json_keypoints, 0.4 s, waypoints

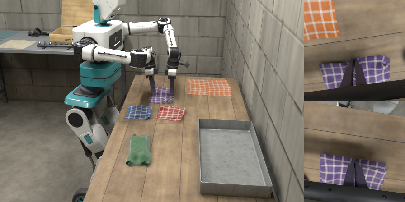R 356 50 17, 14 3 -99, -18 98 0, 4. L 461 69 16, -3 -1 -100, 18 -98 0, 7. Base. Camera 914 -1910 876, -25 88 -41, 96 28 0
{"right": {"points": [339.1, 46.9, 136.2, 358.0, 38.3, 17.4, 353.7, 62.0, 17.4]}, "left": {"points": [464.8, 69.9, 136.2, 463.3, 56.0, 16.3, 458.4, 82.4, 16.3]}, "base": [0.0, 0.0, 0.000]}

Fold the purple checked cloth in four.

{"right": {"points": [338.3, 47.1, 164.3, 357.3, 37.9, 45.5, 352.8, 62.8, 45.5]}, "left": {"points": [468.0, 70.7, 165.0, 464.1, 58.6, 45.1, 460.1, 80.1, 45.1]}, "base": [0.1, 0.0, 0.000]}
